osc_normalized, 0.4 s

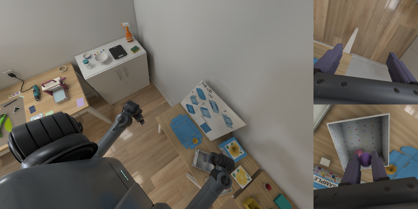R 412 -249 106, 0 0 -100, -44 90 0, 25. L 259 296 181, 0 0 -100, 0 100 0, 94. Base. Camera 202 42 936, 29 28 -92, 71 -71 0

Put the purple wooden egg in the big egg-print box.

[0.003, 0.072, -0.031, -0.007, 0.004, -0.059, 0.67, 0.000, 0.000, 0.000, 0.000, 0.000, 0.000, -1.00, 0.000, 0.000, 0.000]
